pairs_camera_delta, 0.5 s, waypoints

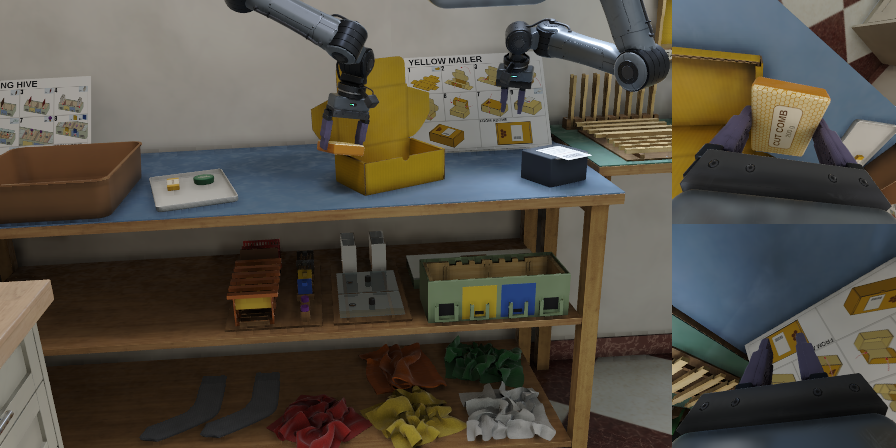R 498 -330 1977, 7 79 62, -94 -15 29, 34. L 13 -195 1725, -17 93 34, -91 -2 -42, 82. Base. Camera 1392, -5 -94 -34

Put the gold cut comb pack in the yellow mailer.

R: position x=+0 y=+0 z=+0 | L: position x=+85 y=-24 z=+60 rotation rx=+11.3 ry=-1.1 rz=-8.7 grip=-3 | base forward=+0 left=+0 turn_left=+0.0
